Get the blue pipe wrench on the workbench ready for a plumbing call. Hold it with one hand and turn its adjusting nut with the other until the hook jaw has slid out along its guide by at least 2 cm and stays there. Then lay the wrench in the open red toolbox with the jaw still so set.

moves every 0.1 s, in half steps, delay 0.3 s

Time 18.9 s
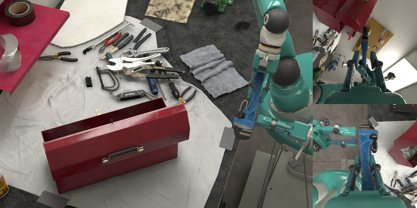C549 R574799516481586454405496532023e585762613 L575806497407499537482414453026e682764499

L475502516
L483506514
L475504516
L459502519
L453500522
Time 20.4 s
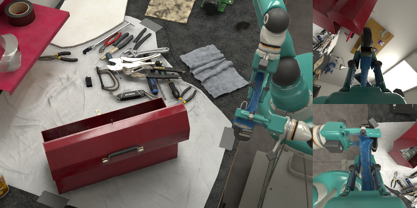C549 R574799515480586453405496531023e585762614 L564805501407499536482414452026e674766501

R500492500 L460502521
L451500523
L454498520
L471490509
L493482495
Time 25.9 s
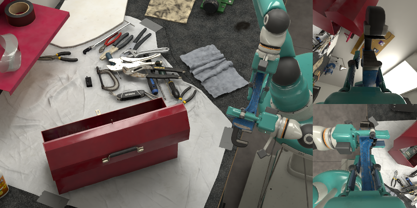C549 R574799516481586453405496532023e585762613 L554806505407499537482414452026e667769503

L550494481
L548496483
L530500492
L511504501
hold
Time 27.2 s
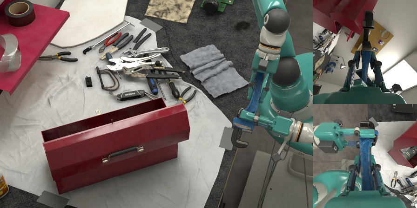C549 R574799516480586453405496532023e585762613 L565806501407499537482414452026e675766501

R479492510 L563496478500500500507
R460492518 L580496471
R441490524497504503500 L588492467500500500520
R417484523495510507500 L582490470
R401478519493516511500 L569488476500502500508
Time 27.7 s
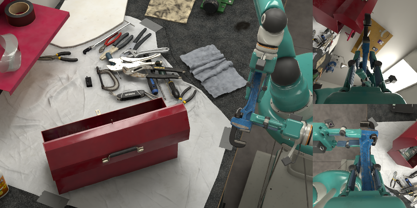C549 R570799517481586453405496531023e588762615 L576806496407499536482414452027e685763499

R393472513493522514500 L547490484
R393466507492526515500 L528494489
R392462506492528515500 L513496497
R393462507492528515500
R391468511492530515500
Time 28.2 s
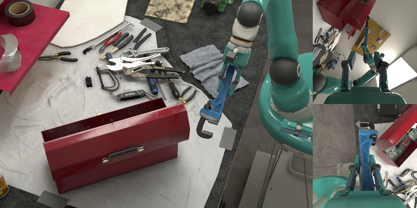C549 R545795521470584454411492544023e596757610 L594804489407499536482414452050e697761499

R392472516493530514500
R393476520495530512500
R393482523495530512500
R395496521496526511500
R396514517498524507500
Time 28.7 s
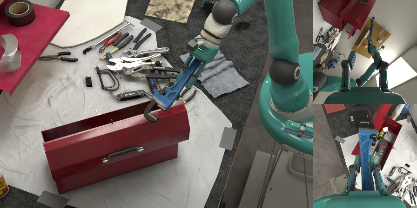C549 R514788524450578462427486567023e592754597 L595804489407499537482414452050e698761499

R404536511498520501500
R413554503499516498500
R423568500500514497500
R431574499500510494500
R435578500499508493500
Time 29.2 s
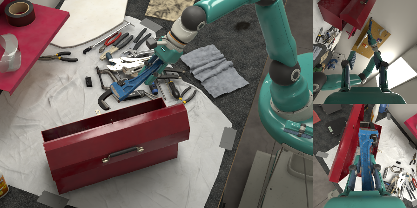C549 R486795529441577475445484582023e578757583 L595804489407499537482414452050e698761499

R434580503498508494500
R437582504498506494500
R441582505498504494500
R450580506499504496500
R460576505499504498500
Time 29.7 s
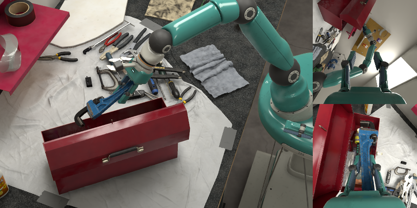C549 R466818530446582480451488586023e560767573 L595804489407499537482414452050e698761499

R476564502497502500500
R490550501
R499542498
R503540500498500501500
R508540503500502494500
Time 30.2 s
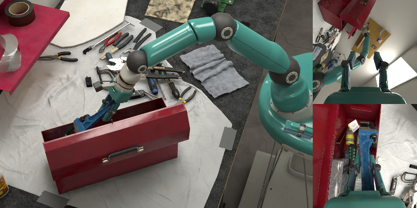C549 R454841531451585481452492588023e548778569 L595804489407499537482414452050e698761499

R512540505502502487500
R515542505504502480500
R519550507508502472500
R515552505508502469500
R511550504507502471500
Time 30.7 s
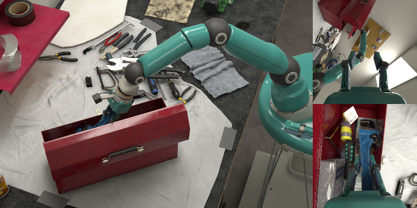C549 R456854532457589483453494588023e544783568 L595804489407499537482414452050e698761499

R507538502506502476500
R504524502504502483500
R503508503
R503500503
hold
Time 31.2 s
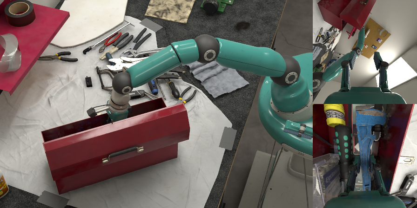C549 R458867533481598490454500589023e536798562 L595804489407499537482414452050e698761499

hold
R501496502497500503500
hold
hold
hold
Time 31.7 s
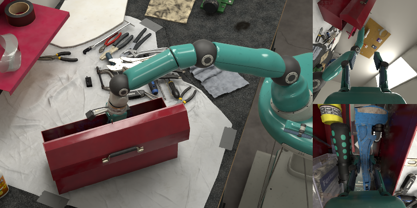C549 R459868533482598490454501589022e536798563 L595804489407499537482414452050e698761499

R501494502497500503500
hold
hold
hold
R500494500500500500510
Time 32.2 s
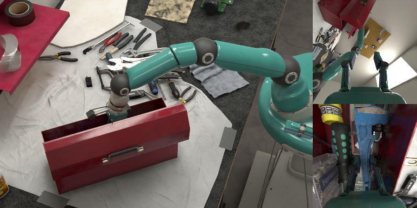C549 R459868533480597488454502589022e537797564 L595804489407499537482414452050e698761499

R500496500502500499508
R500498500
hold
hold
hold
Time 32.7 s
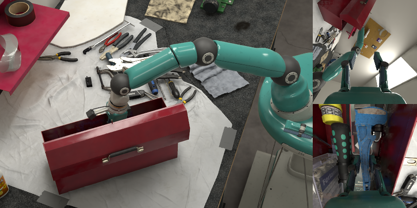C549 R459868533481598489454501589030e536797563 L595804489407499537482414452050e698761499

hold
R501490502503500497500
R500480500505500496500
R500458500
R501432502501500502506
R503406503500500503500
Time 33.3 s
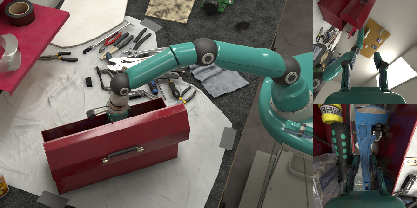C549 R459867533482598490454501589030e536799562 L595804489407499537482414452050e698761499

R504394502500500503512
R504396502498500504500
R504406502498500504506
R504426502
R503454500500500503500
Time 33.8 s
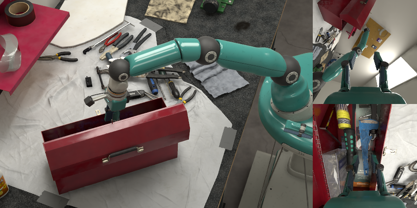C549 R459845533480598491454499589042e539793562 L595804489407499537482414452050e698761499

R500478500 L500498500
R501490502
hold
hold
hold
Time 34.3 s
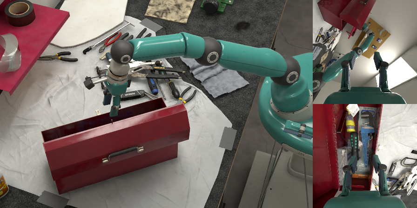C549 R460831533478597490454499589045e539794560 L595804489407499537482414452050e698761499

hold
hold
hold
hold
hold
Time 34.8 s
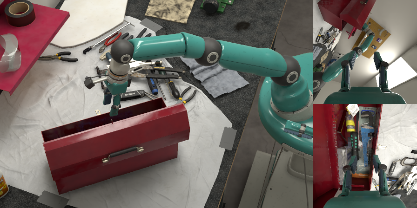C549 R460831533478597490454499589045e539794560 L595804489407499537482414452050e698761499

hold
hold
hold
hold
hold
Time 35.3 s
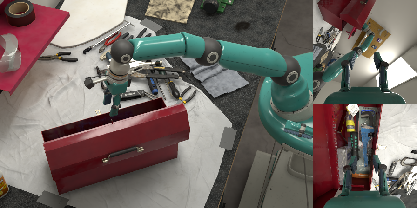C549 R460831533478597490454499589045e539794560 L595804489407499537482414452050e698761499

done
